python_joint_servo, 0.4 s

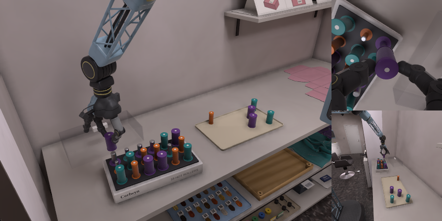R joints -42 71 -15 69 21 38 2, 758 463 193, 7 2 -100, 94 34 7, 32, tips 0 -29 175, 30 99 175, 0 26 178, -30 100 175. Torso joints 874. Camera -17 663 750, 74 -43 -52, -53 -85 -5
arm.servo_j([-0.733, 1.245, -0.255, 1.204, 0.361, 0.663, 0.029])
arm.gripper.move(0.032)
arm.move_thumb(0.000, -0.029, 0.175)
arm.move_index(0.030, 0.099, 0.175)
arm.move_middle(0.000, 0.026, 0.178)
arm.move_ring(-0.030, 0.100, 0.175)
torso.move(0.874)

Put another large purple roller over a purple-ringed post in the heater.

arm.servo_j([-0.728, 1.268, -0.249, 1.192, 0.362, 0.651, 0.028])
arm.gripper.move(0.017)
arm.move_thumb(0.000, -0.018, 0.173)
arm.move_middle(0.000, 0.009, 0.172)
